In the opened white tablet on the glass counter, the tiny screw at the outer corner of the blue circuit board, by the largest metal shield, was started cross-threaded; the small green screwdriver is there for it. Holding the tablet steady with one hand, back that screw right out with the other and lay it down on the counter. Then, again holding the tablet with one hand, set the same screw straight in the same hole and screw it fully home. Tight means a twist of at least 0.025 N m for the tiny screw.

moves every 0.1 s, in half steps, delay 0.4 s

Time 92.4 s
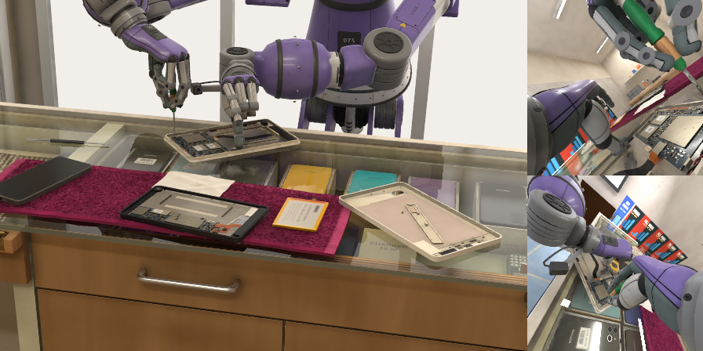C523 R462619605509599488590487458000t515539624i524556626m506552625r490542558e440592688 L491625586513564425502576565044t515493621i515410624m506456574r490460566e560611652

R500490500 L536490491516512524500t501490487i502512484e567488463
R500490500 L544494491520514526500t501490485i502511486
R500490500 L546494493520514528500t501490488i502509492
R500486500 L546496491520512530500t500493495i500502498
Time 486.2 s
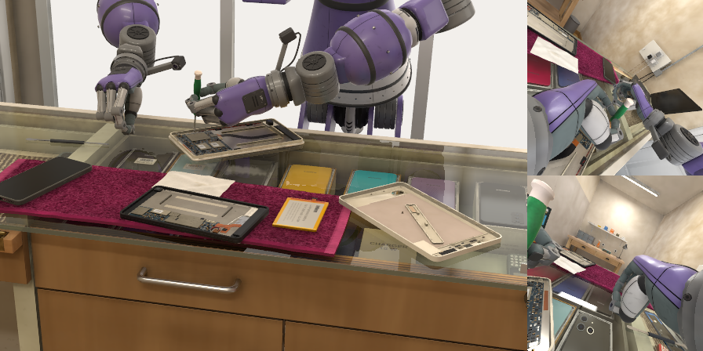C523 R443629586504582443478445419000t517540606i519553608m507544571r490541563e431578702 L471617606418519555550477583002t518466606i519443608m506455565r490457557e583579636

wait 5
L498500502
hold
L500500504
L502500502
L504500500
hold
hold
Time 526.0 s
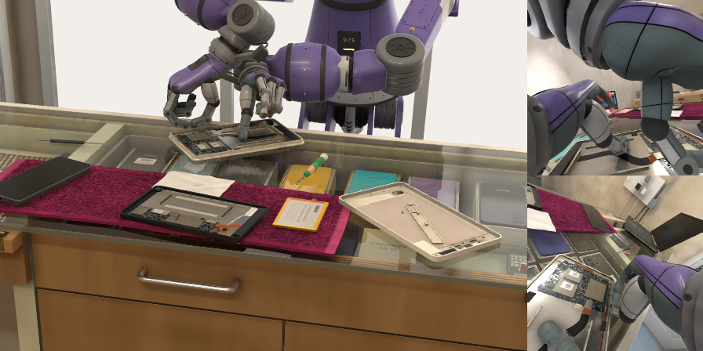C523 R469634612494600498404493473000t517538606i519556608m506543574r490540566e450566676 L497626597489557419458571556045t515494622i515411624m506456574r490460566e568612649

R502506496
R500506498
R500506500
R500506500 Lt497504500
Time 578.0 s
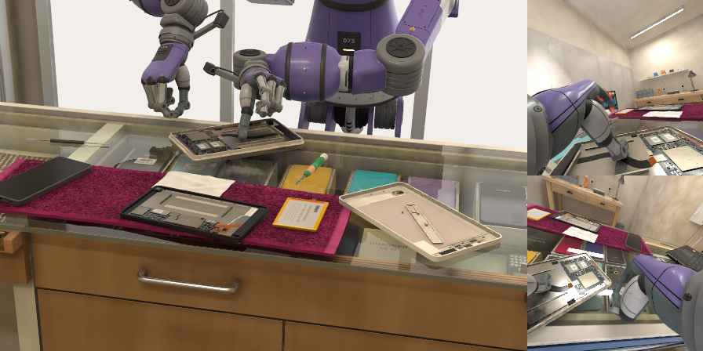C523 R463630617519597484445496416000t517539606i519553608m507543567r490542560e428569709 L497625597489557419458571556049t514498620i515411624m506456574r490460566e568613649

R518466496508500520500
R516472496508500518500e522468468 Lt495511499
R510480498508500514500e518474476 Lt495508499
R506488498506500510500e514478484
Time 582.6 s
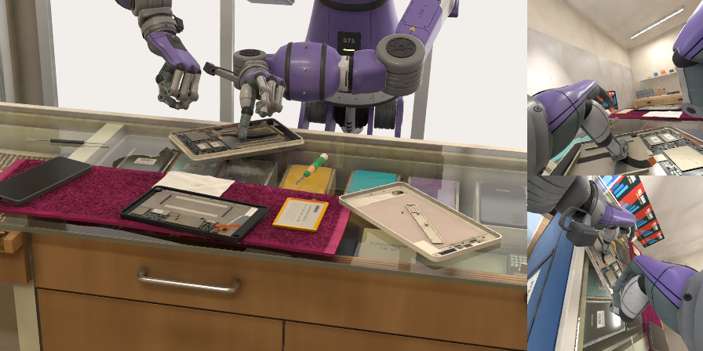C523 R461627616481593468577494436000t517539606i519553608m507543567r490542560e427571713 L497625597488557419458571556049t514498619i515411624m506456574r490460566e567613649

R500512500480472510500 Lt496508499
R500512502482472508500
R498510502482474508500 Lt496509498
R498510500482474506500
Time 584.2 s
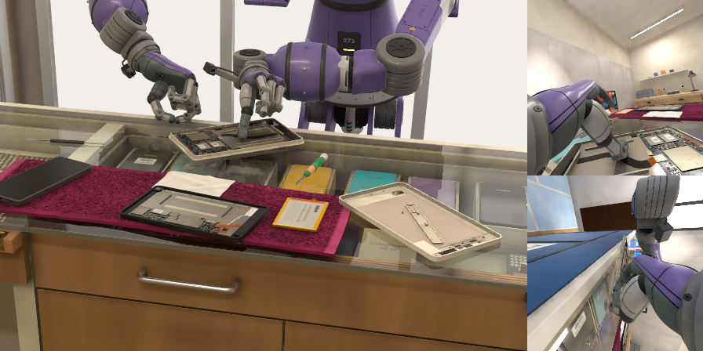C523 R462633615504564423600499504000t517539606i519553608m507543567r490541561e426583719 L497625597489557419458571556049t513498620i515411624m506456574r490460566e567613649

hold
Lt496508499
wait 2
R500502500500500498500 Lt496507499
R500504500 Lt496511498
R498506500498500496500 Lt496507499
R498506498496500496500
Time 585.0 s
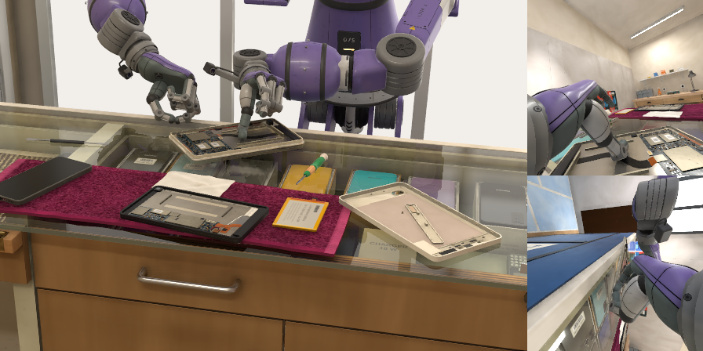C523 R462633615505564423600499506000t517539606i519553608m507543567r490541561e426583719 L497625597489557419458571556049t514498619i515411624m506456574r490460566e568612649

R498506500496500494500 Lt496509498
R500504500 Lt496511498
R500504500498500496500 Lt496508499
R500504498
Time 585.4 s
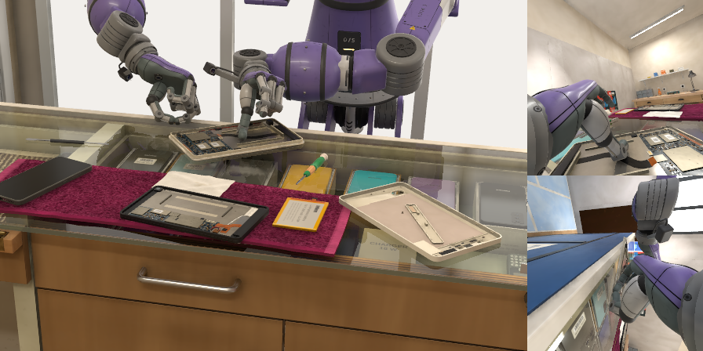C523 R462634615507563423600497506000t517539606i519553608m507543567r490541561e426584719 L497625597488557419458571556049t514498619i515411624m506456574r490460566e568612649

R500504498500500498500
Lt495511498
hold
hold
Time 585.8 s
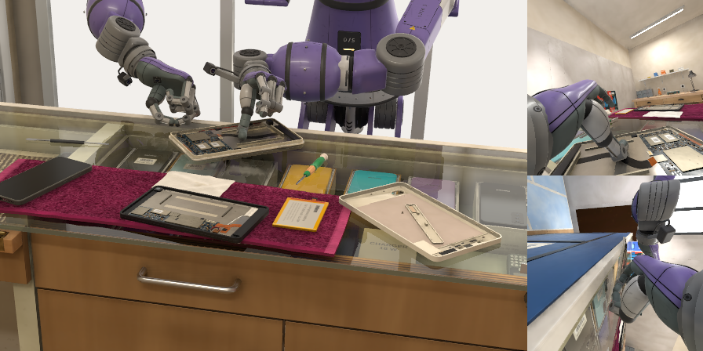C523 R462634615508561421600494506000t517539606i519553608m507543567r490541561e426585719 L497625597489557419458571556050t514498619i515411624m506456574r490460566e568612649

Lt496507499
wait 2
Re500510504
R500502500500500498500 Lt495507499
Lt495509498
R498502498 Lt495508498
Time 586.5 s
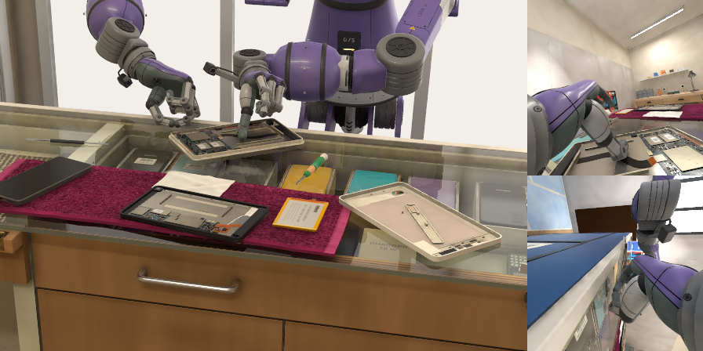C523 R462635615509561421600493506000t517539606i519553608m507543567r490541561e426585719 L497625597489557419458571556049t514497619i515411624m506456574r490460566e568612649

Lt496509498
Lt496509499
Lt496508499
R500502500
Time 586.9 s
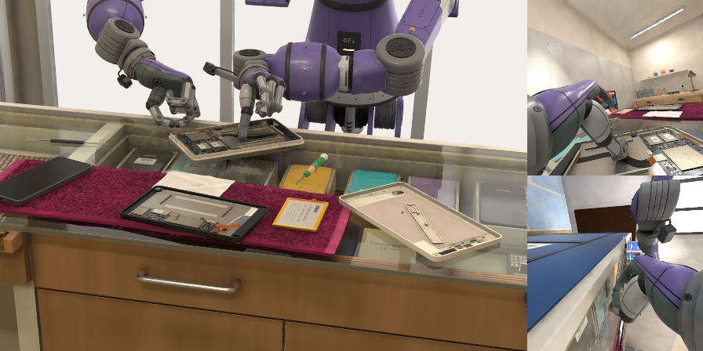C523 R462635615509561421600492506000t517539606i519553608m507543567r490541561e426587720 L497625597488557419458571556049t513497619i515411624m506456574r490460566e567613649

hold
hold
Lt496507499
Lt496509499
Lt496510499
Lt496509499
hold
hold
Lt496510498
Lt496507499
R500502498
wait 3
Lt496509498
Lt496508498
Lt496509498
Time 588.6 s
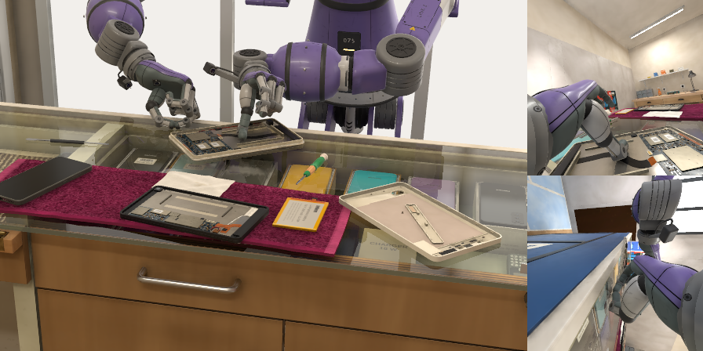C523 R462635615509561421600492506000t517539606i519553608m507543567r490541561e426587719 L497625597489557419458571556049t514498619i515411624m506456574r490460566e568613649

Lt496509499
Lt496508499
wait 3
R500502500 Lt496507499
hold
Rm499500501 Lt496510499
Lt496508499
Lt496509499
Rm500500501r500500501 Lt496508499
Lt496509499
Rm500500501 Lt496510499
Lt496507499
Rm500500501
hold
hold
Rt500501500i500499500 Lt496509498
Rt500499500i500499500 Lt496508498
Ri500501500 Lt496509498
Rt500498500i500502500 Lt496509499
Rt500497500i500503500 Lt496508499
Ri499503500
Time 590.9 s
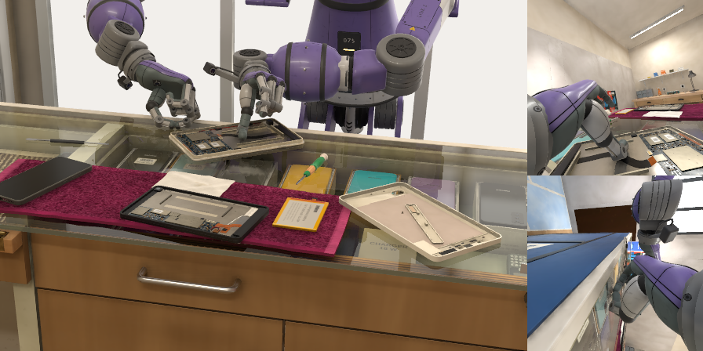C523 R462636615509561421600492506000t517539606i519553608m506543569r490541561e426587719 L497625597488557419458571556049t514497619i515411624m506456574r490460566e568613649

Rt500499500i499503500m500500499
hold
Ri500501500 Lt496507499
hold
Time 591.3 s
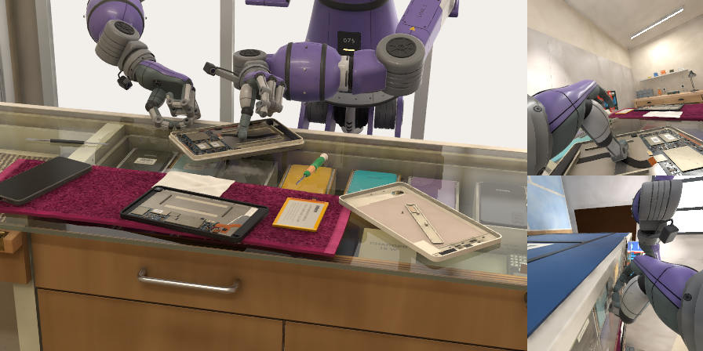C523 R462636615509561421600492506000t517538606i519554608m506543569r490541561e426587719 L497625597489557419458571556050t514498619i515411624m506456574r490460566e568613649

Rt500501500 Lt496510499
Lt496508499
Lt496509499
Ri500501500m500500501r500500501 Lt496508499
Rt500499500 Lt496509499
R498498500 Lt496510499
R498496500 Lt496507499
R500494498m500500502r500500501
R500492498r500499502
R500492498m500500502r500499503
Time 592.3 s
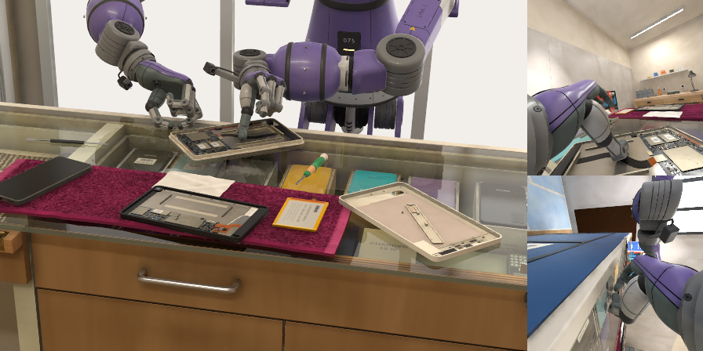C523 R462636615509561421600492506000t517537606i519558608m506543569r490541562e426587719 L497625597489557419458571556049t514498619i515411624m506456574r490460566e568613649

R500492500m500500502 Lt496509498
R500490500m500500502 Lt496508498
Rm500500502r500500501 Lt496509498
R500496498m500501502 Lt496509499
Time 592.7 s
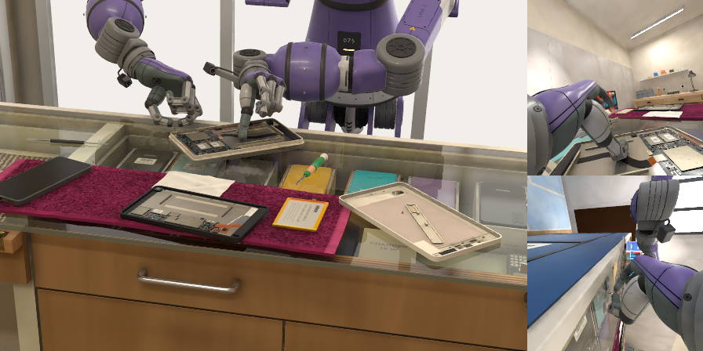C523 R462634615509561421600492506000t517536606i519558608m506543571r490540564e426587720 L497625597488557419458571556049t513497620i515411624m506456574r490460566e568613649

Lt496508499
hold
hold
hold
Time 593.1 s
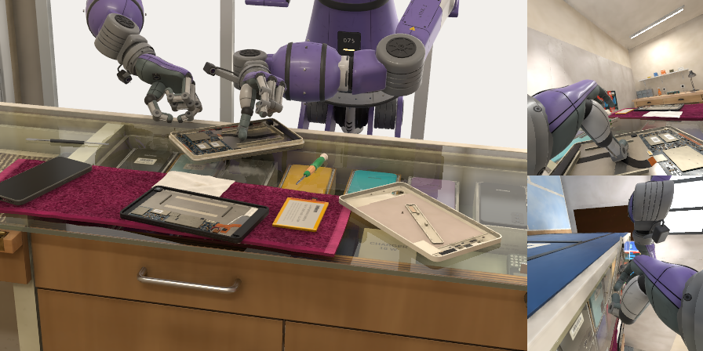C523 R462633615509561421600492506000t517536606i519558608m506543573r490540566e426586720 L497625597489557419458571556049t514498619i515411624m506456574r490460566e568613649

Lt496511499
Lt496507499
Lt496509499
Lt496510499
Lt496508499
R500500500500504500500i500498499
R500496500502512500500t501501499m500500498r500501498 Lt496510498
R500492500504520500500t501500499m500499500r500501500 Lt496507498
R500492498506524500500t501500500i500501500m500500501 Lt496511498
R500494498508526498500t500500501m500500501r500500501 Lt496507499
R500494498510526498500i500501501 Lt496509499
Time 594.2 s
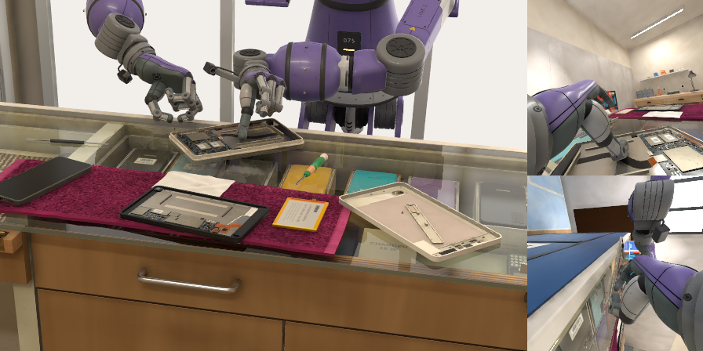C523 R462632615509561421600492505000t517536606i519558608m506544574r490540566e426586720 L497625597488557419458571556049t514498620i515411624m506456574r490460566e568613649

R500496500512526498500 Lt495510499
R500494500514528496500
R500496500516528494500 Lt496507499
R500496498518530492500
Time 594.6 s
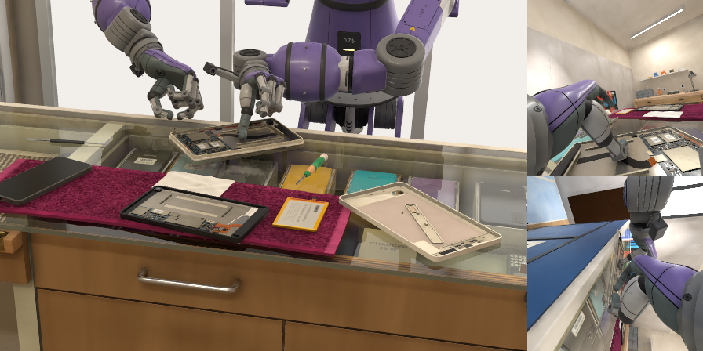C523 R462631615496564424599492488000t518536606i519557608m506543574r490541566e425584723 L497625597489557419458571556050t514498619i515411624m506456574r490460566e568613649

R498496498518530492500 Lt496507498
R498496498518532490500
R498496498518532490500 Lt496511498
R498498498520532488500 Lt496508499
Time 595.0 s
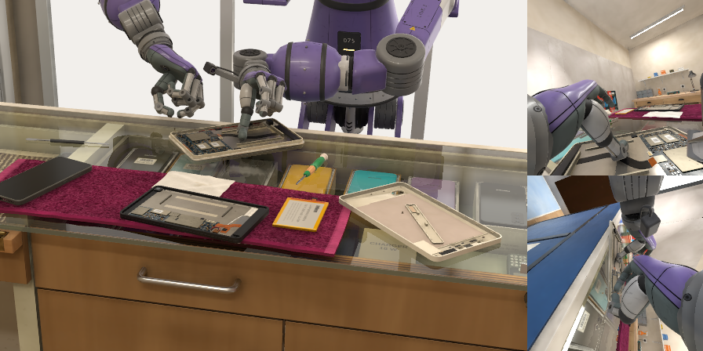C523 R461630616484572432595492469000t518537607i519558608m506544574r490541566e425580723 L497625597489557419458571556050t513498620i515411624m506456574r490460566e568613649

R498496498520534486500
R498500498518534484500
R498500498516534484500
R496500498516534484500
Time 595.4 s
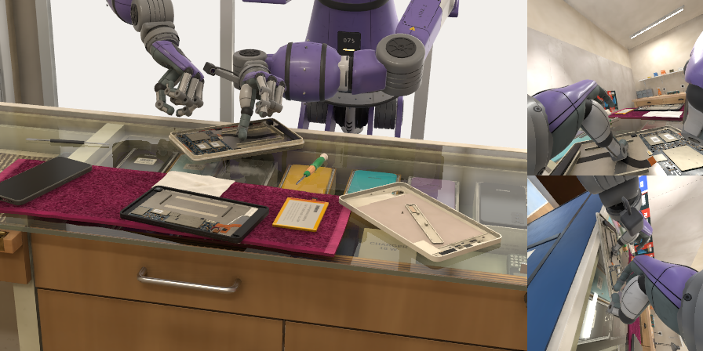C523 R461630616475581447585491448000t518537607i519558608m506544574r490541566e425578720 L497625597489557419458571556049t514498619i515411624m506456574r490460566e567613649

R496498498516534482500
R496500500514532482500
R496502500512532482500
R496502500512532482500
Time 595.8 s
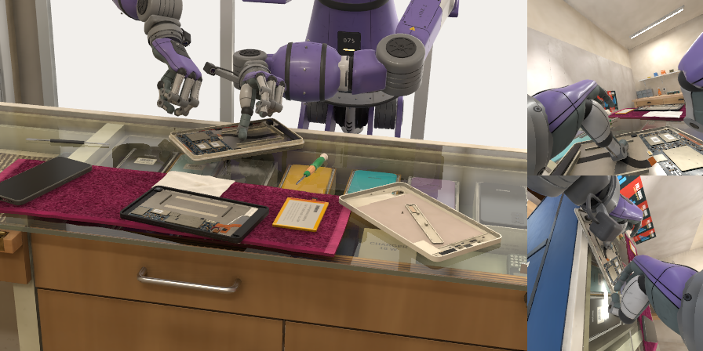C523 R460630616474589464569491428000t518537607i519558608m506544574r490541566e426577717 L497625597489557419458571556049t514498619i515411624m506456574r490460566e567613649

R496502498510534480500e502492492
R498502498508534482500
R496502500506532484500
R496502500504532484500
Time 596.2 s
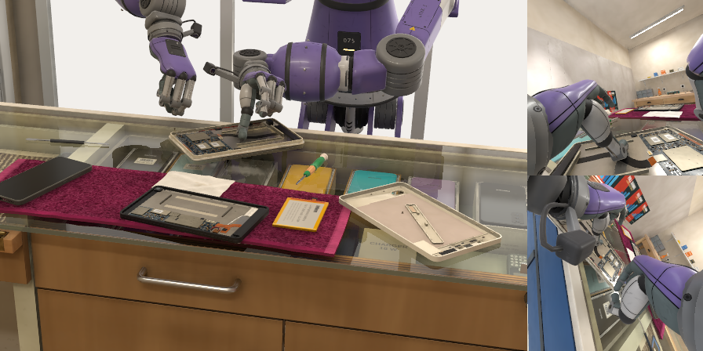C523 R460630617479596479548492413000t518537607i519558608m506544574r490541566e427576714 L497625597489557419458571556049t514498619i515411624m506456574r490460566e567613649

R496502500504532484500
R498504500502532486500
R498506502502532488500
R498506502500530490500
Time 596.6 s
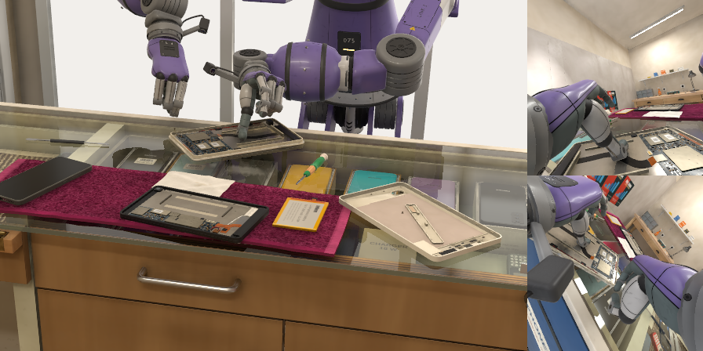C523 R459630617488599489525493403000t518537607i519558608m506544574r490541566e427576713 L497625597488557419458571556049t514498619i515411624m506456574r490460566e567613649

R498504500500530494500
R498504500500528496500
R498504500500528498500
R498506502500528500500
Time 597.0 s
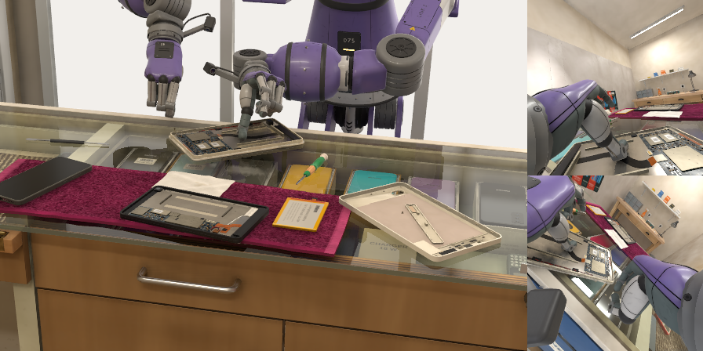C523 R459631618496600493501493400000t518537607i519558608m506544574r490541566e427576713 L497625597488557419458571556049t514498619i515411624m506456574r490460566e568613649

R498506500500528500500
R498506500500526500500e506494482
R500506500500524500500
R500506500500524500500
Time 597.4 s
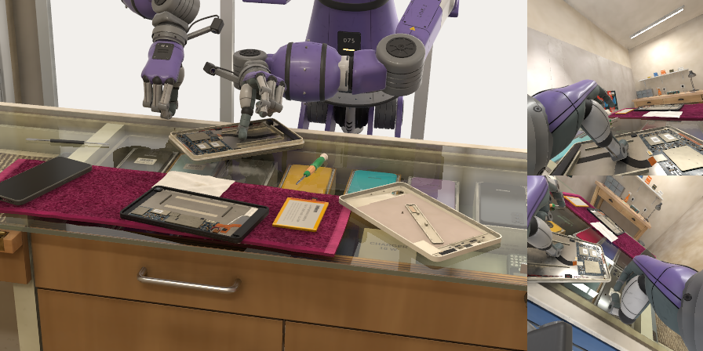C523 R459632618499600493480493402000t518537607i519558608m506544574r490541566e427577711 L497625597489557419458571556049t514498619i515411624m506456574r490460566e568613649

R500508500502524500500
R500510500502522500500
R498508500500516500500
hold
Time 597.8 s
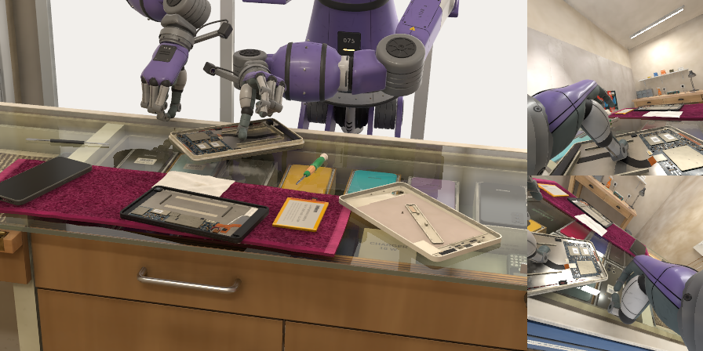C523 R458633618498600493461493408000t518537607i519558608m506544574r490541566e428577708 L497625597489557419458571556049t514497619i515411624m506456574r490460566e568613649

R500500498500502500500
hold
hold
hold
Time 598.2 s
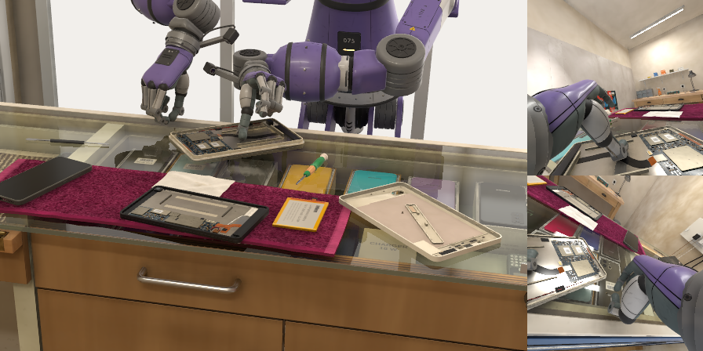C523 R458634619497600494447493415000t518537607i519558608m506544574r490541566e430577705 L497625597488557419458571556049t514498619i515411624m506456574r490460566e567613649

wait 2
R498502500500510500500
R496502498500518500500
R496502498500524500500
R498500498500526500500
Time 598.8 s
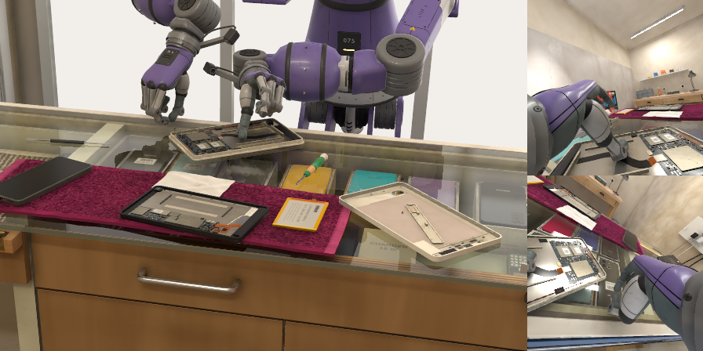C523 R458634618497600494447493416000t518537607i519558608m506544574r490541566e430577704 L497625597489557419458571556049t514498619i515411624m506456574r490460566e568613649

R500500498500528500500
R500502498502530502500
R500502498502532502500
R500500498500534500500e518496468
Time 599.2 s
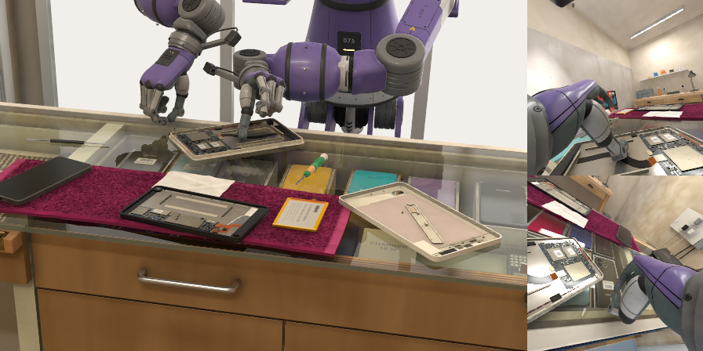C523 R458634618496600494436493424000t518537607i519558608m506544574r490541566e431578702 L497625597489557419458571556049t514498619i515411624m506456574r490460566e568613649

R502500498500536500500
R502500498500536500500
R504504498500536500500
R502500498500538500500
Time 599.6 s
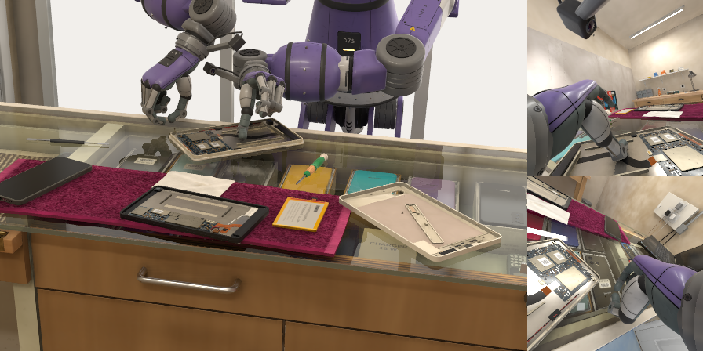C523 R458635618495600496420493440000t518537607i519558608m506544574r490541566e434578696 L497625597489557419458571556049t514498619i515411624m506456574r490460566e567613649

R504502500502538500500
R506502500502538500500e526498466
R506500500500536500500
R504498498500536502500e524492472
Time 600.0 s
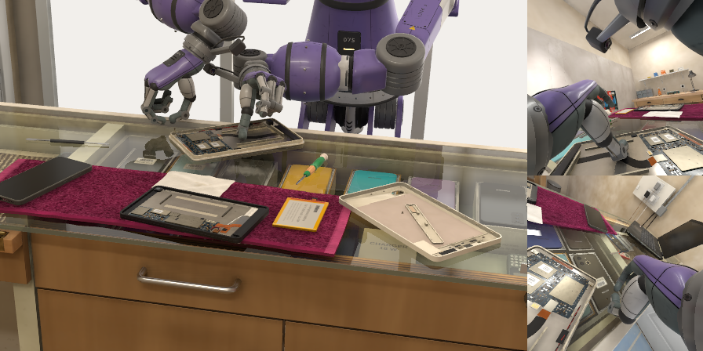C523 R458635618494600497407493463000t518537607i519558608m506544574r490541566e438578689 L497625597489557419458571556049t514498619i515411624m506456574r490460566e567612649

R504502500502536500500e528488468 Lt496509499
R506502500500534500500e526482472
R508500500500532500500e526482474 Lt496510499
R506500500500530500500e524482478
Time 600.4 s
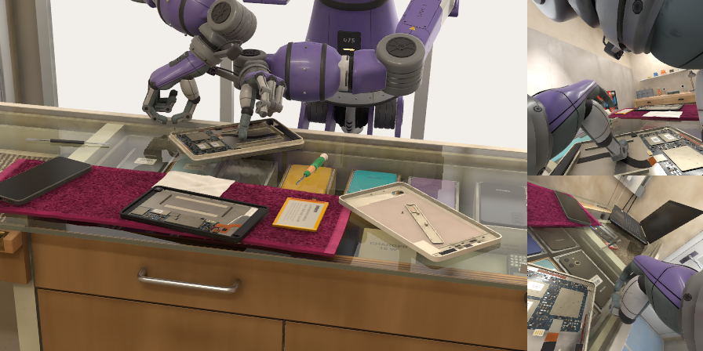C523 R459634618494600499401494489000t518537607i519558608m506544574r490541566e443579682 L497625597489557419458571556049t514498619i515411624m506456574r490460566e567612649

R506500500500530500500e522482482 Lt496507498
R506502502500528500500e522480482
R506500502500526500500e522482482 Lt496510498
R504500502502522500500e518482488 Lt496507499
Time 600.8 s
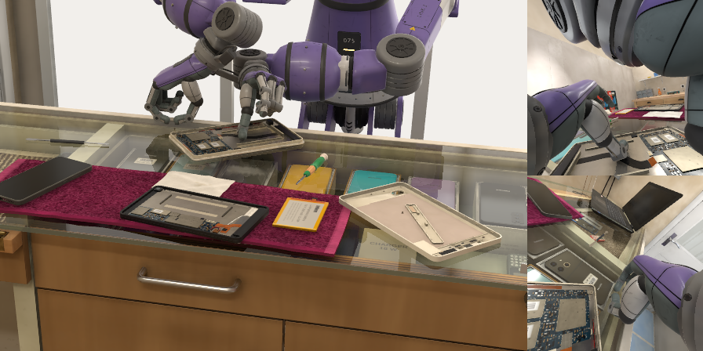C523 R461635618493600501401493514000t518537607i519558608m506544574r490541566e448576677 L497625597489557419458571556050t514498620i515411624m506456574r490460566e568613649

Lt495511499
R502502498500504500500
Lt496508499
hold
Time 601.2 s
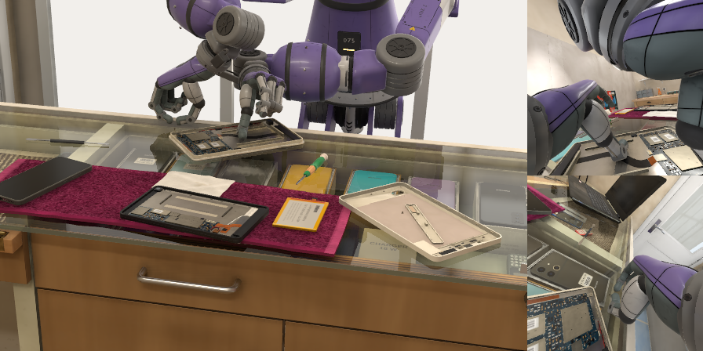C523 R462635619494600502406493533000t518537607i519558608m506544574r490541566e452572673 L497625597489557419458571556050t514498619i515411624m506456574r490460566e567613649

R498500500
hold
hold
hold
R500502496t500501499i500498499
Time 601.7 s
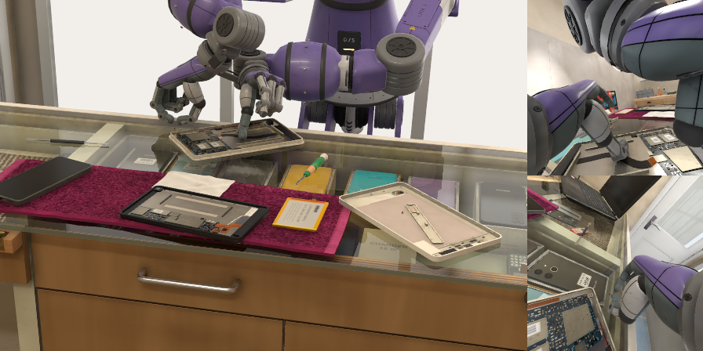C523 R462635619494600502407493537000t518537607i519558608m506544574r490541566e454570672 L497625597488557419458571556049t514498619i515411624m506456574r490460566e568612649

R498502494m500500498r500500498e506492496
R498504492m499500500r500499500e506488498 Lt496510498
R498504492m500500499r500500499e508488496 Lt496507498
R498506494t500501500m500500499r500500499 Lt496507499
R498504494m500500498r500501498 Lt496510499
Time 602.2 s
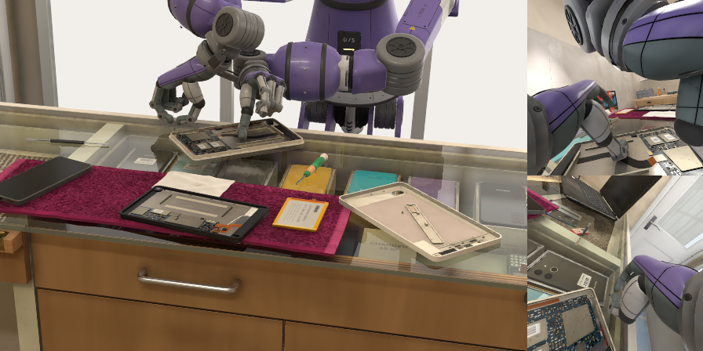C523 R462635619494600502407493536000t518537606i519557608m506544574r490541566e454571672 L497625597488557419458571556049t514498620i515411624m506456574r490460566e568612649

Rt500500501m500500502r500500501
R500502498m500500502 Lt496509499
Lt496508499
Lt496509498
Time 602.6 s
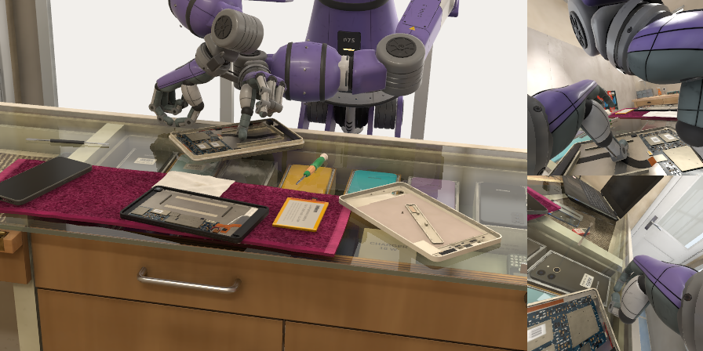C523 R462636617494600502407493537000t518538606i519556607m506544572r490541564e456569671 L497625597488557419458571556049t514498619i515411624m506456574r490460566e567612649

Lt496510498
Lt496507498
Lt496507499
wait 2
R500502500
